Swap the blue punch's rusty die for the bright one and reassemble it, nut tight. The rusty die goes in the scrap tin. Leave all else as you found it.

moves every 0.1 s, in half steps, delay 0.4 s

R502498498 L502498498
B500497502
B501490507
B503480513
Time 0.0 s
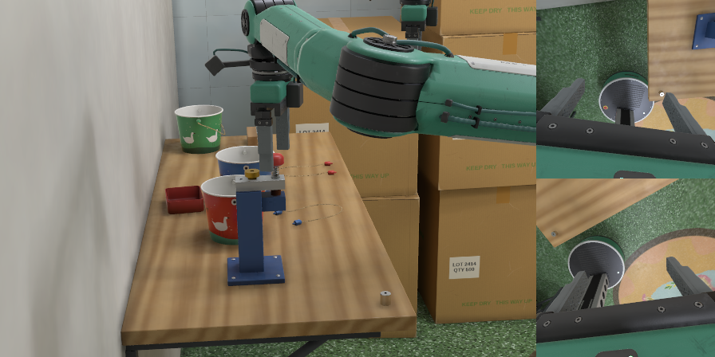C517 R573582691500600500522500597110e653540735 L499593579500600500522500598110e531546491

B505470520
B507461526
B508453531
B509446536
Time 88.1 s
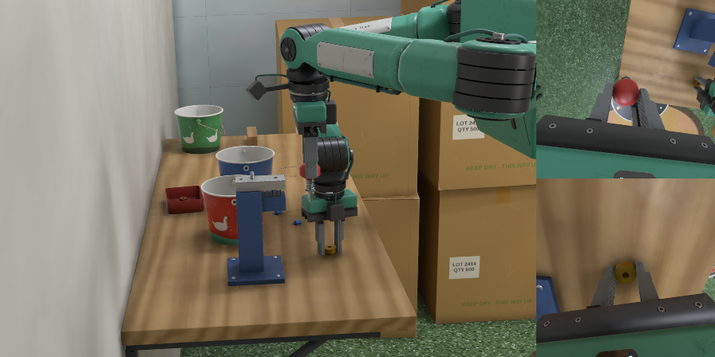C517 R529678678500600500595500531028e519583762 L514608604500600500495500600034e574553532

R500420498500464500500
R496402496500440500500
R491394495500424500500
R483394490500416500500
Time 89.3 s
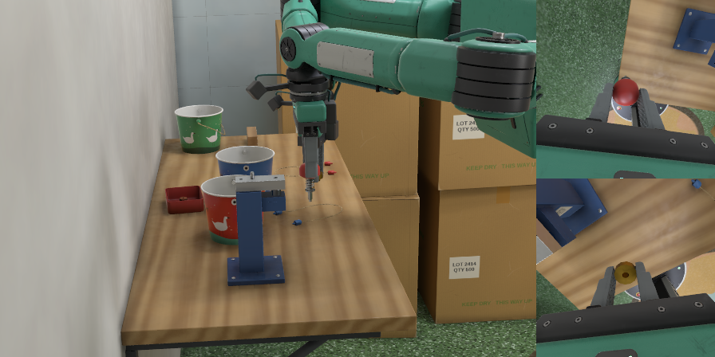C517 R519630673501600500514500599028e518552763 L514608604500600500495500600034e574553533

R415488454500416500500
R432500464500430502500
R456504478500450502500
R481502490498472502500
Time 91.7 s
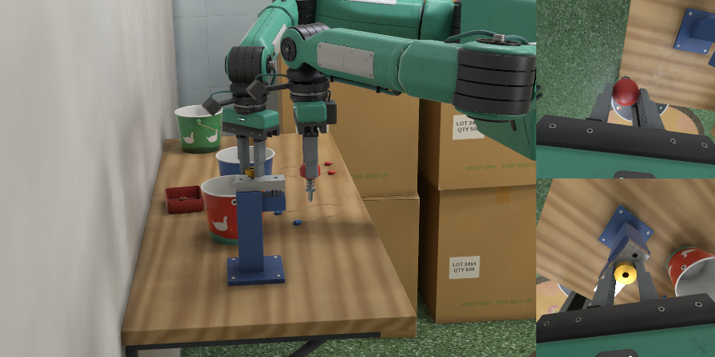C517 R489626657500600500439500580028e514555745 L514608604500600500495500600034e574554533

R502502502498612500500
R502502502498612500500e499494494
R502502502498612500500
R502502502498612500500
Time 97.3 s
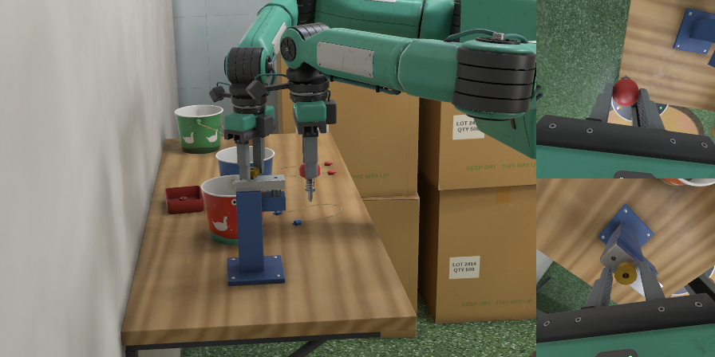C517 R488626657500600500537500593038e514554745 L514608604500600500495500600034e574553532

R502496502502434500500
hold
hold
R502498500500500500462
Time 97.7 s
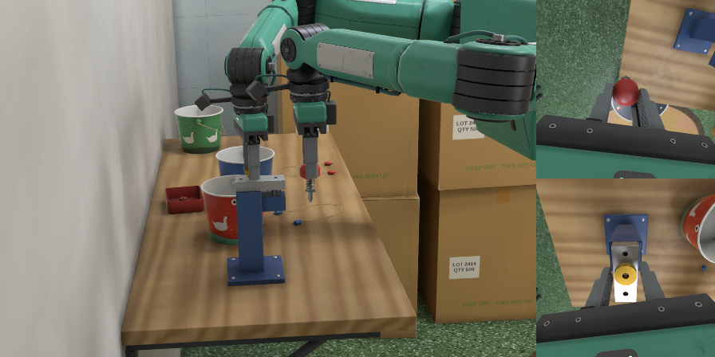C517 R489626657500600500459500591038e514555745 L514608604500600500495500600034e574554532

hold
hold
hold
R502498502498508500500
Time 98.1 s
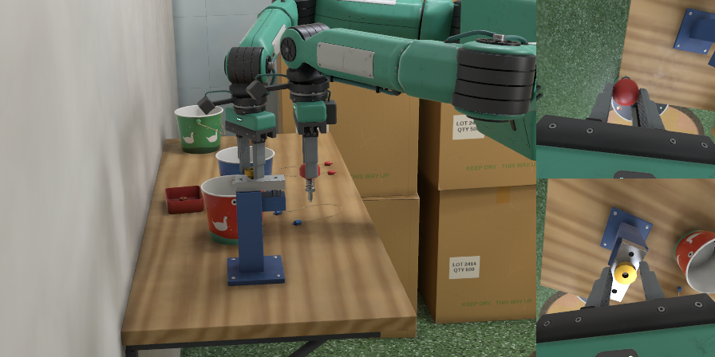C517 R488626657500600500442500582038e513555745 L514608604500600500495500600034e574554532

R502498502498546500500
R502498502500586500500
R502498502500604500500e499492494
R502498502500608500500
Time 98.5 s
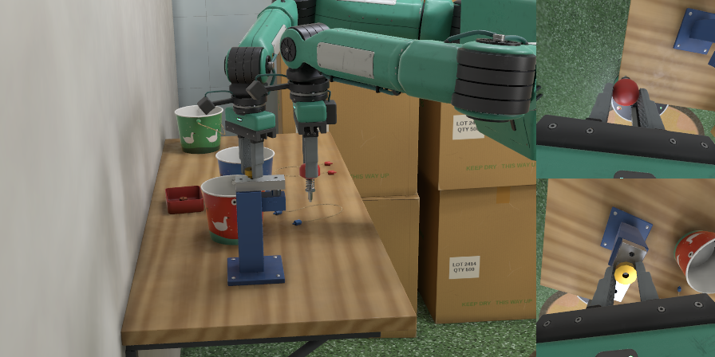C517 R488626656500600500442500582028e513555745 L514608604500600500495500600034e574554533

R502498500500610500500
R502498500498610500500
R502498500498610500500e499494494
R502498500500610500500
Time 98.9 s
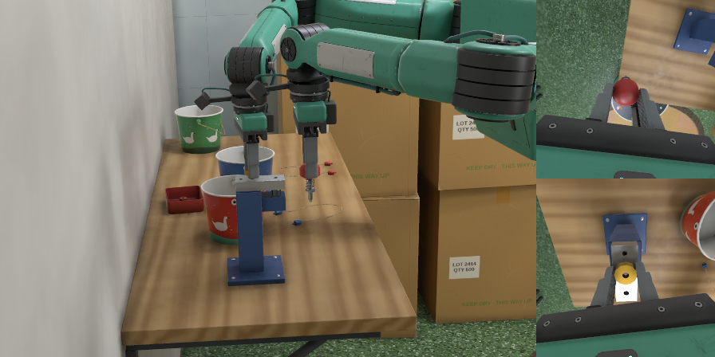C517 R488626657500600500500500600028e514554745 L514608604500600500495500600034e574553532

R502498500500610500500
R502498500498610500500e499494492
R502498500498610500500
R502498500500610500500
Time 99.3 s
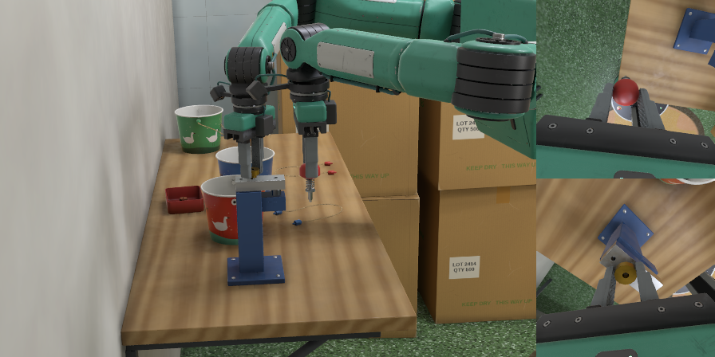C517 R489626657500600500565500576028e514553745 L514608604500600500495500600034e574553532

R502498500500610500500
R502498500498610500500e501486494
R502498500500610502500
R502498500500610500500
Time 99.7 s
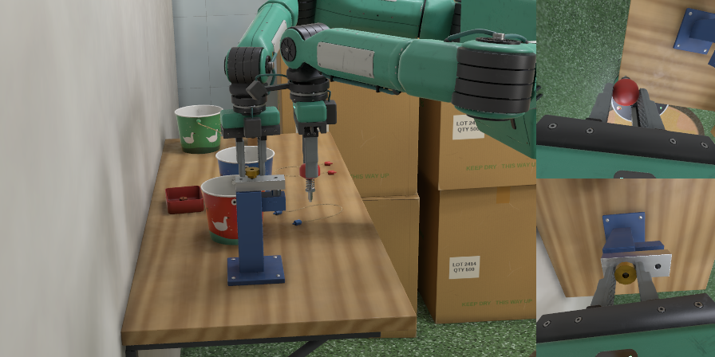C517 R489626657500600500600500496028e514550744 L514608604500600500495500600034e574553532

R500498500498610500500
R500498500500610500500
R500498500500610500500
R500498500498610502500e501486492
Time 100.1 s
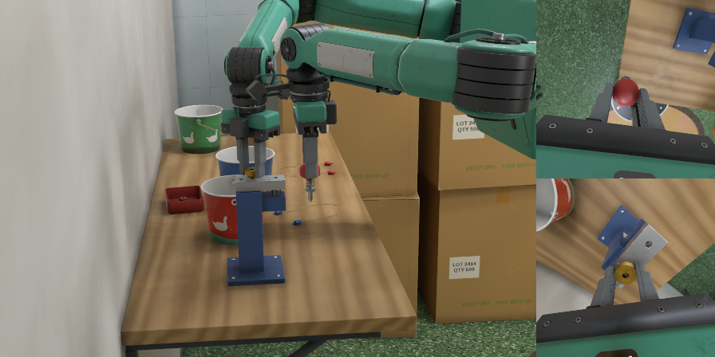C517 R489626657500600500566500425028e514547743 L514608604500600500495500600034e574553532

R500498500500610502500
R500498500500610500500
R500498500498610500500
R500498500498610500500e503484490
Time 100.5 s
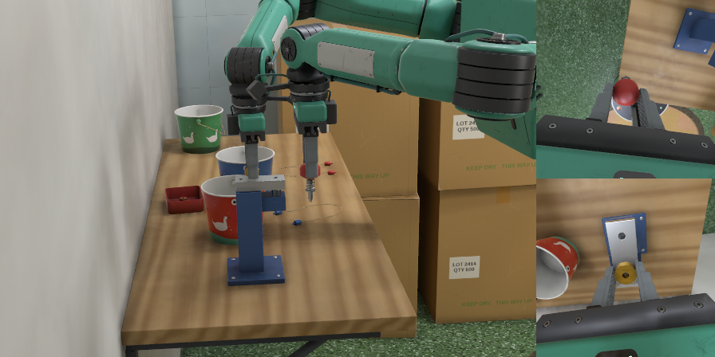C517 R489627657500600500502500400028e514546743 L514608604500600500495500600034e574553532

R500498500500610500500
R500498500500602500500
R500498500498564500500
R502498500500524502500
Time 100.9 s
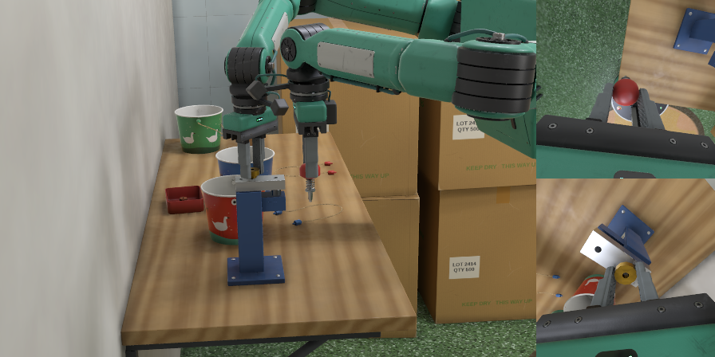C517 R489627657500600500422500437028e515541741 L514608604500600500495500600034e574553532

hold
hold
R502498500498500500510
hold
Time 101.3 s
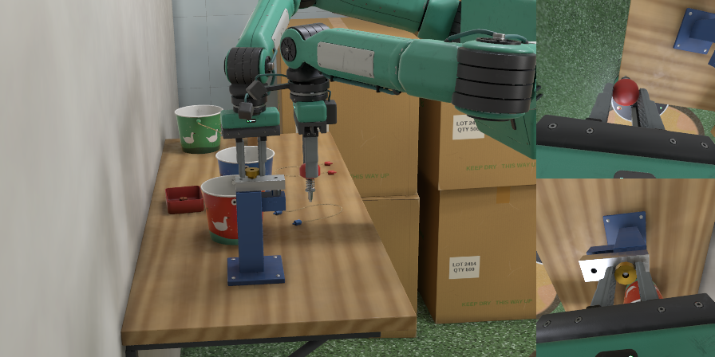C517 R489627657500600500400500490028e516538740 L514608604500600500495500600034e574553533

hold
hold
R502498502500492500500
R502498502500454500500
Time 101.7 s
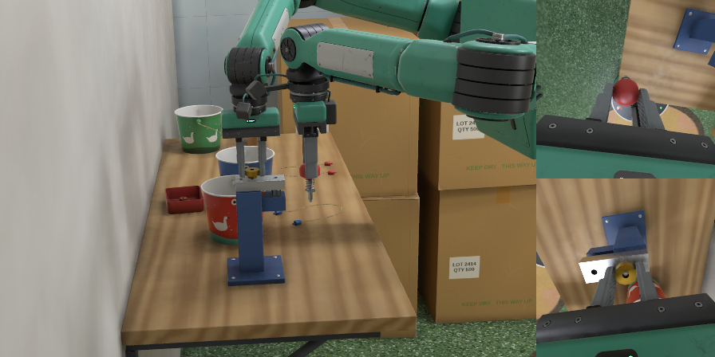C517 R489627657500600500400500491029e516538740 L514608604500600500495500600034e574553533

R502498502500414502500
R500500504500394502500
R502498502500392500500
R502500502502390500500e496516498
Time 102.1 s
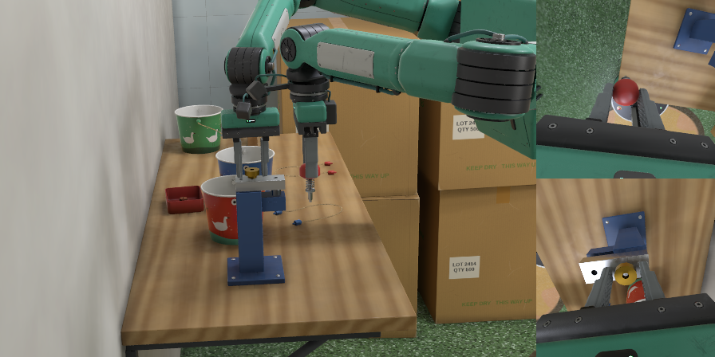C517 R489627656500600500401500489038e516539740 L514608604500600500495500600034e574553532

R502498500500390502500
R502498500500390502500
R502498502500392500500
R502498502500392500500
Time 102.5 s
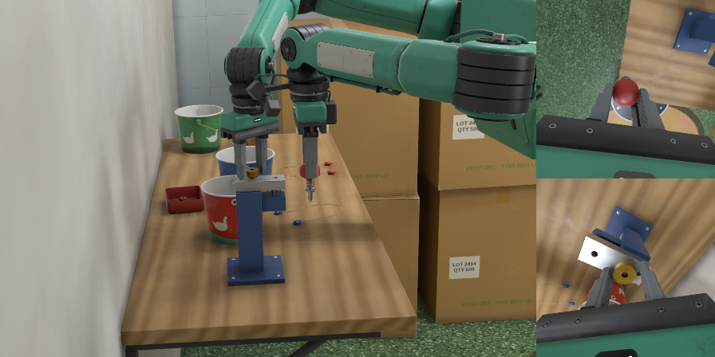C517 R489627657500600500431500428038e515543742 L514608604500600500495500600034e574553532

R502498502500390500500e498510498
R502500502500390500500
R502498502500390502500
R502500502500390502500
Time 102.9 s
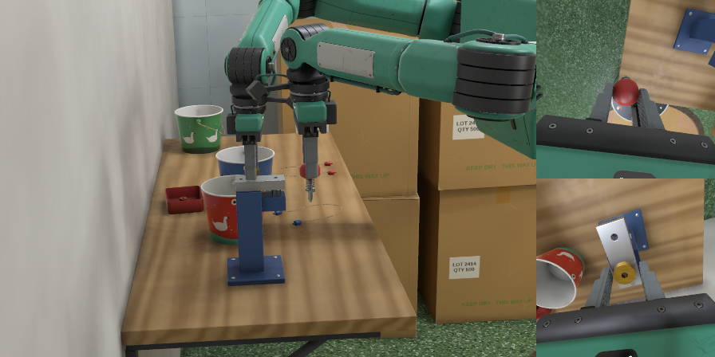C517 R489627656500600500505500400038e514546743 L514608604500600500495500600034e574553532

R502498502500390500500
R502498502500390500500
R502498500500390500500e498510496
R502498500500390500500
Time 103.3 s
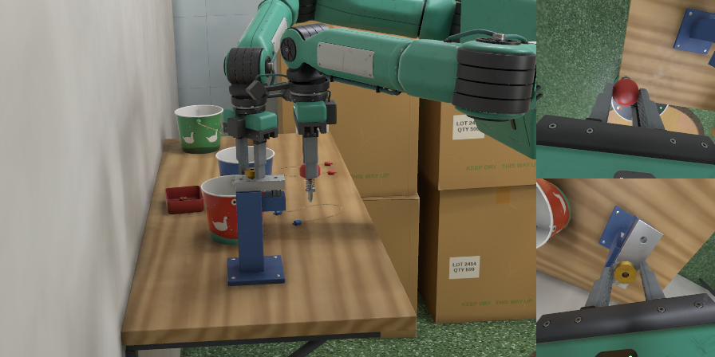C517 R488627657500600500575500434038e514548744 L514608604500600500495500600034e574553532

R502498502500390500500
R502498502500390502500
R502498502500390502500e497510494
R504500502502392500500
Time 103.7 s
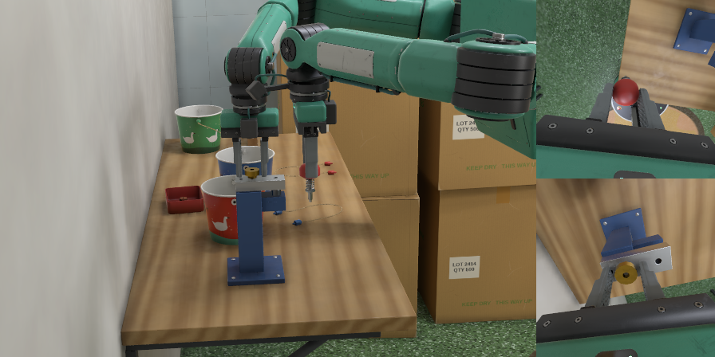C517 R488627657500600500600500508038e514551744 L514608604500600500495500600034e574553532

R502498502502390500500
R502498500500390500500
R502498500500390500500e500504500
R502500502500390500500
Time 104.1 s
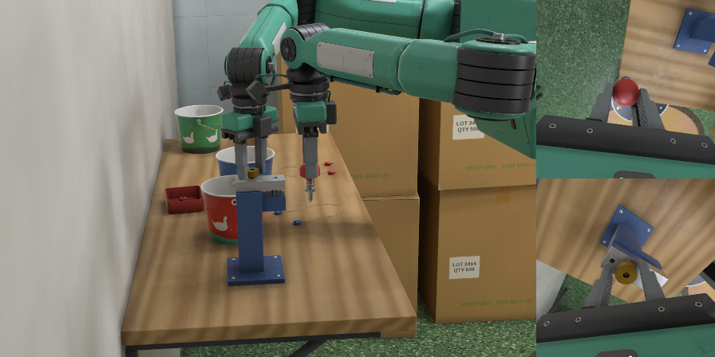C517 R488627657500600500563500578038e514553745 L514608604500600500495500600034e574553532

R502498502500398500500
R502498502500436500500
R502498502500476500500
hold
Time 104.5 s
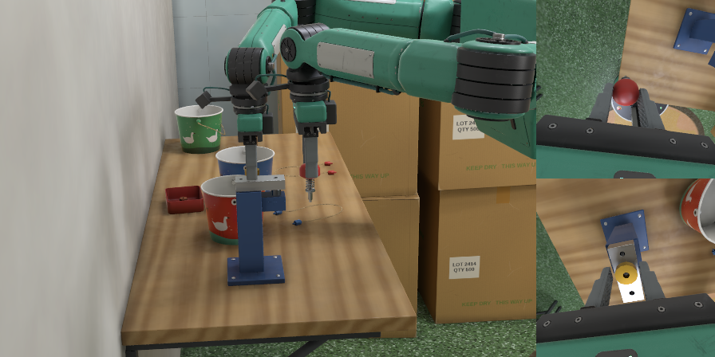C517 R489627656500600500478500597038e513554745 L514608604500600500495500600034e574553532

R502498502500500500462
hold
hold
hold
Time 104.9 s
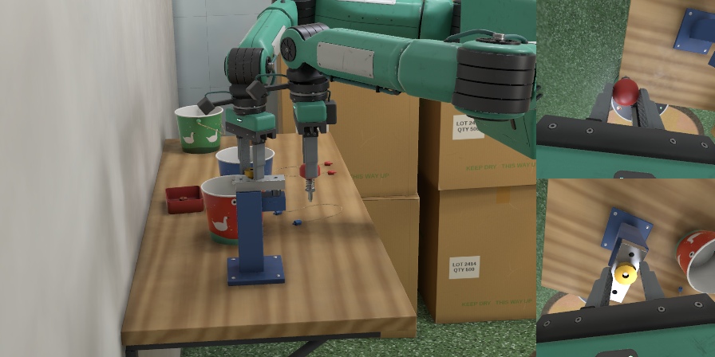C517 R489627657500600500442500582038e513555745 L514608604500600500495500600034e574553532

R502498502500508500500
R502498502500544500500
R502498502500584500500
R502498502500606500500e499492492
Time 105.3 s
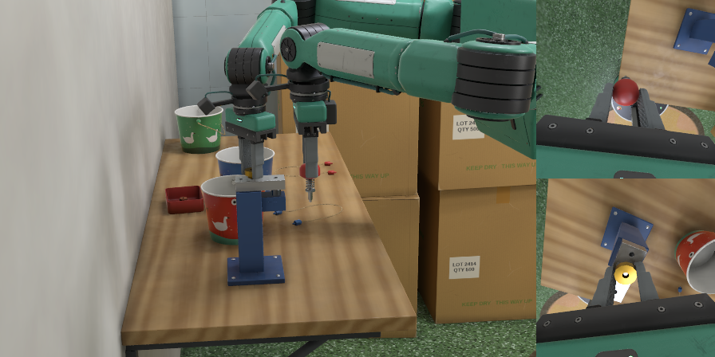C517 R489627657500600500442500582028e513555745 L514608604500600500495500600034e574553532

R502498500500610500500
R502498500500610500500
R502498500500610500500
R502498500500610500500
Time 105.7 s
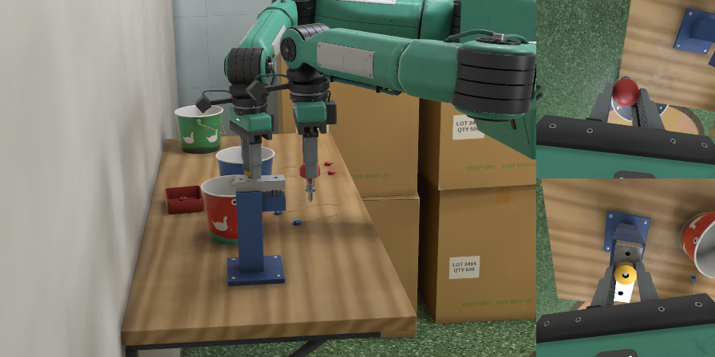C517 R489627657500600500470500595028e513555745 L514608604500600500495500600034e574553532

R502498502500610500500e499492492
R502498500500610500500
R502498500500610500500
R502498500498610500500e502488496
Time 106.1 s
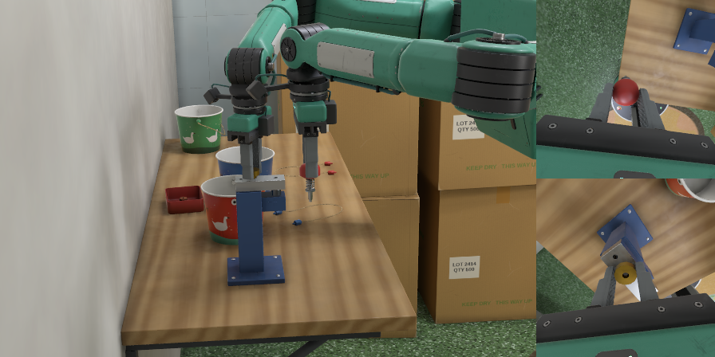C517 R489627657500600500548500587028e513553745 L514608604500600500495500600034e574553532

R502498500498610500500
R502498500500608500500
R502498500500610500500
R502498500500610500500
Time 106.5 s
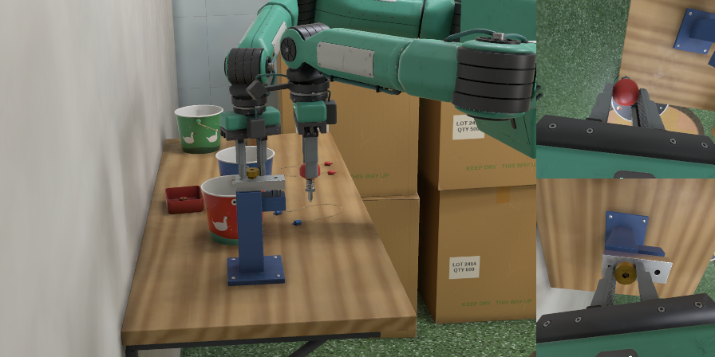C517 R489627657500600500599500516028e514551744 L514608604500600500495500600034e574553532

R502498500500610500500
R502498500500610500500e501488492
R502498500500610500500
R502498500500610500500
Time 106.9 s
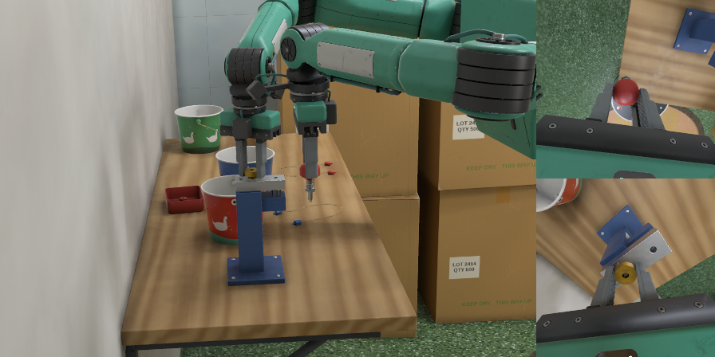C517 R489627657500600500586500448028e514549744 L514608604500600500495500600034e574553532

R502498500498610500500
R502498500498610500500
R502498500498610500500e501486490
R502498500498610500500
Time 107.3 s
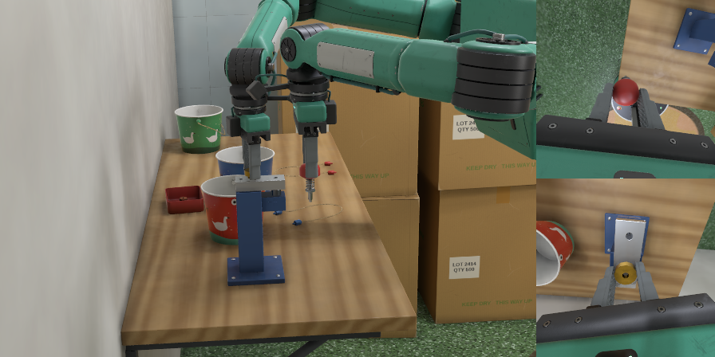C517 R489627657500600500522500402028e514546743 L514608604500600500495500600034e574554533

R502498500498608500500
R502498500498610500500
R502498500498604500500
R502498500500566500500
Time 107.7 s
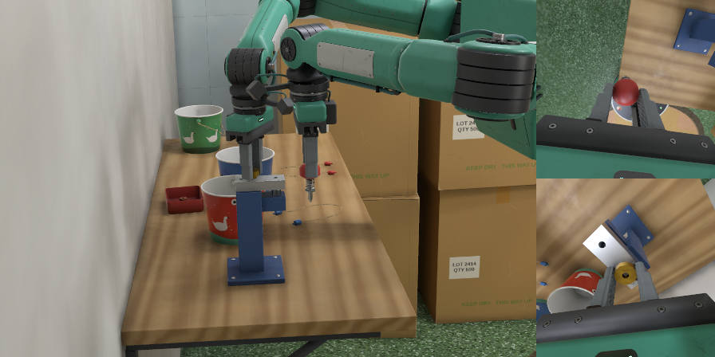C517 R489627657500600500437500423028e515542742 L514608604500600500495500600034e574553532

hold
R502498500500504500500
hold
hold
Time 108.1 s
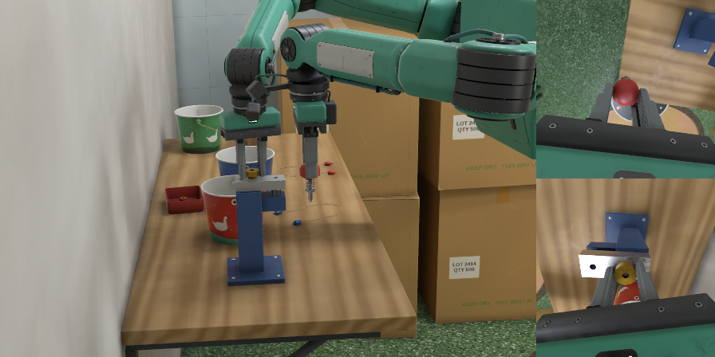C517 R489627657500600500402500480028e515540741 L514608604500600500495500600034e574553532

R502498500500498500510
hold
hold
hold
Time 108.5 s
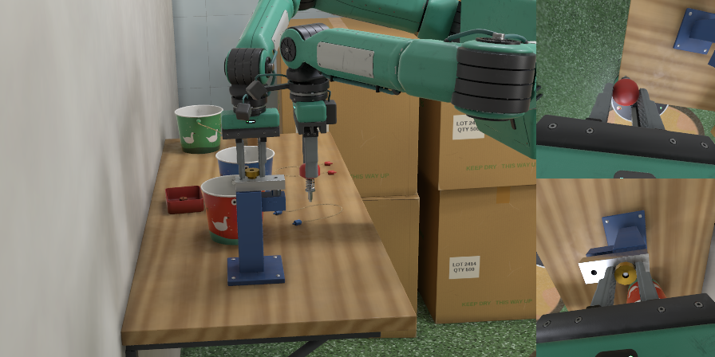C517 R489627657500600500400500491028e515540741 L514608604500600500495500600034e574553532

R502498502500494502500
R502498502500456502500e498506496
R502498502500414500500
R500498502500394500500
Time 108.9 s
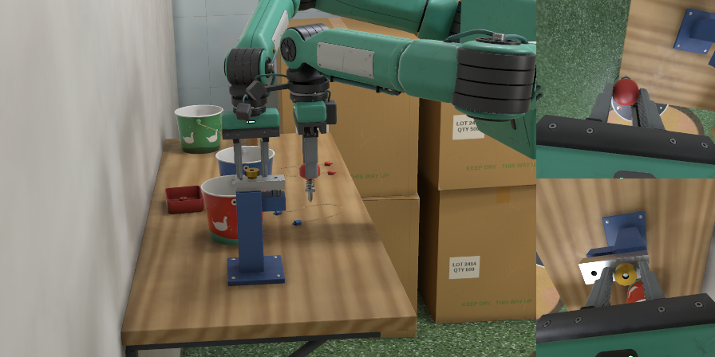C517 R489627656500600500400500491038e515540740 L514608604500600500495500600034e574553532

R500498502500390500500
R502498502500390500500e496516500
R502498502500390500500
R504498502500390500500
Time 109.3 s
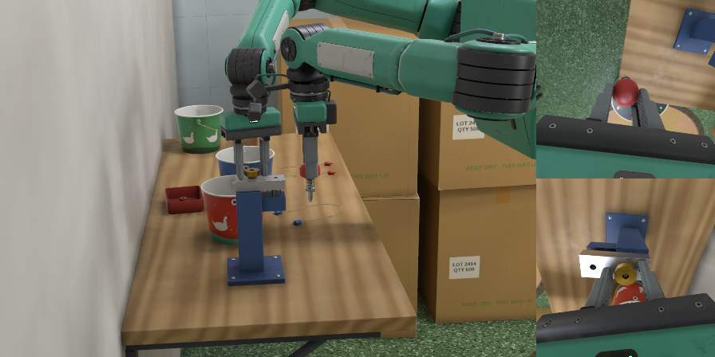C517 R489627656500600500413500451038e515542741 L514608604500600500495500600034e574553532

R502498502500392500500
R502498502500390502500
R502498502500390502500e498512498
R502498502500390500500
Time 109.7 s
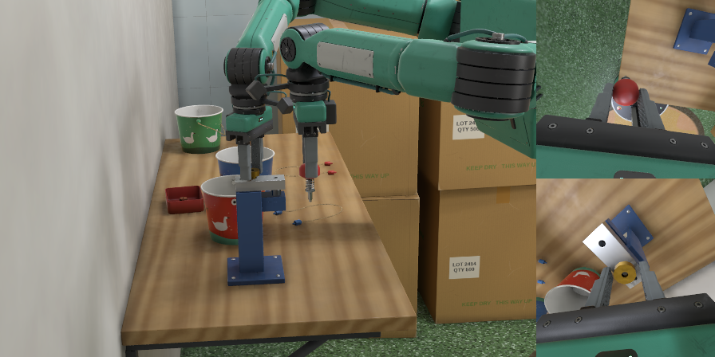C517 R488627657500600500475500403038e514545743 L514608604500600500495500600034e574553532

R502498500500390500500
R502500500500390500500
R502498502500392500500e498512498
R502498502500390500500
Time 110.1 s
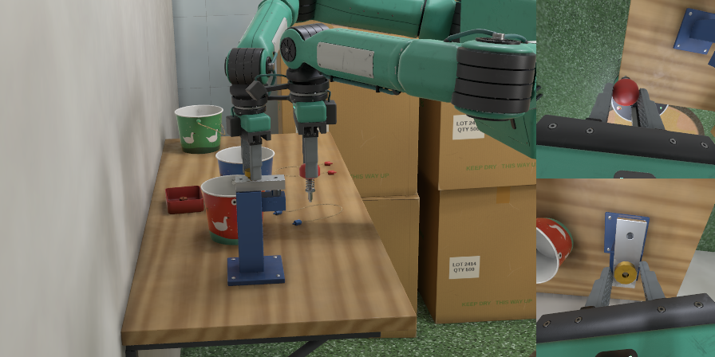C517 R488627657500600500552500415038e514548744 L514608604500600500495500600034e574554532

R502496502500390500500
R504498502500390500500
R502498502500392500500e498510496
R502500500500390500500
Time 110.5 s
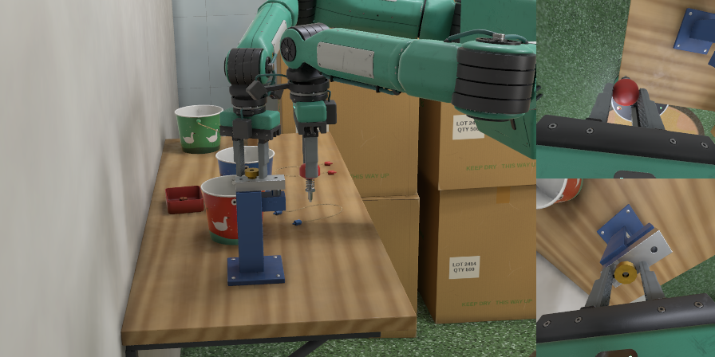C517 R488627657500600500595500469038e514550744 L514608604500600500495500600034e574554532

R502498500500390502500
R502498502500390500500
R502498502500390500500e500506500
R502498502500390500500
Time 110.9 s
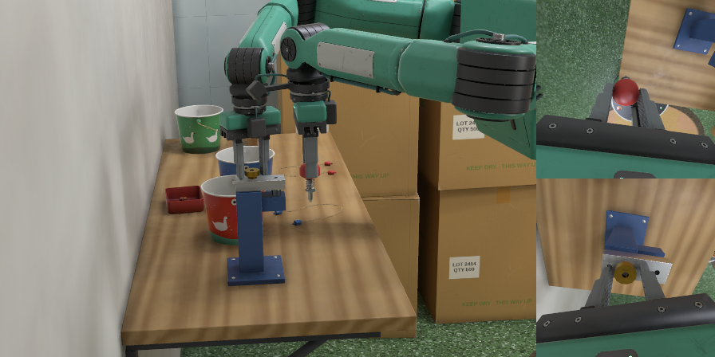C517 R488627657500600500583500555038e514552745 L514608604500600500495500600034e574553532

R502498502500390500500
R502498500500392500500
R502498502500398500500e497508494
R502498502500434502500
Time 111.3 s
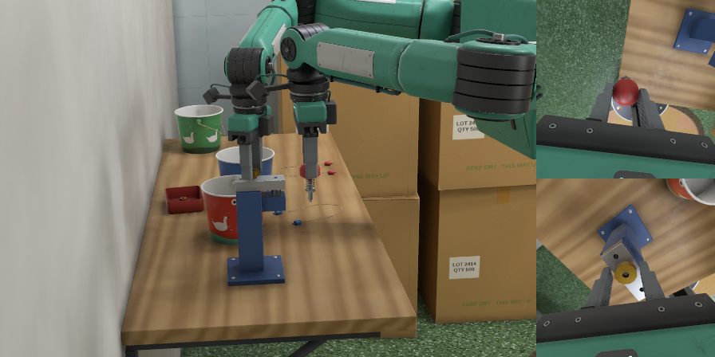C517 R489627657500600500527500596038e514554745 L514608604500600500495500600034e574554532

hold
hold
R502498500500500500462
hold
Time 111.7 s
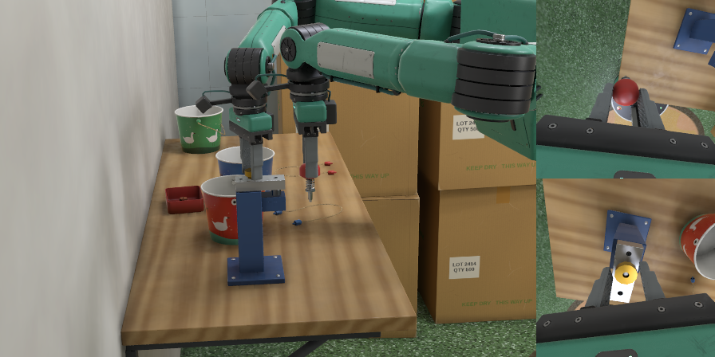C517 R489627656500600500451500587038e513556745 L514608604500600500495500600034e574554532

R502498502
hold
R502498502500508500500
R502498502500546500500
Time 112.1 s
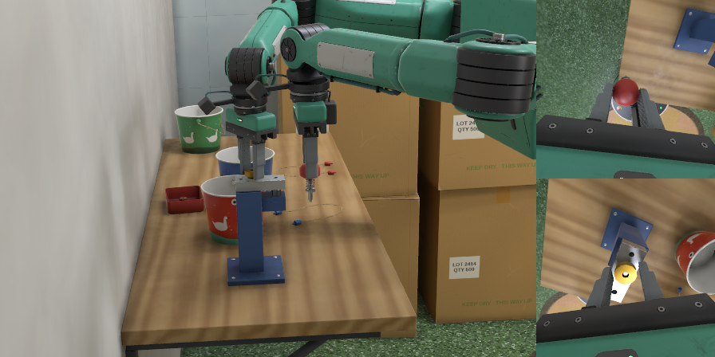C517 R489627656500600500442500581028e513555745 L514608604500600500495500600034e574553532

R502498502500586500500
R502498502500606500500e499494492
R502498502500608500500
R502498500500610500500
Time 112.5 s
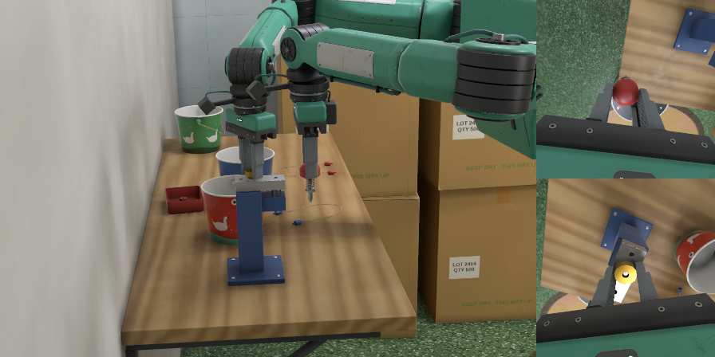C517 R489627656500600500444500583028e513555746 L514608604500600500495500600034e574553532

R502498500498610500500
R502498500498610500500e499492492
R502498500498610500500
R502498500498610500500
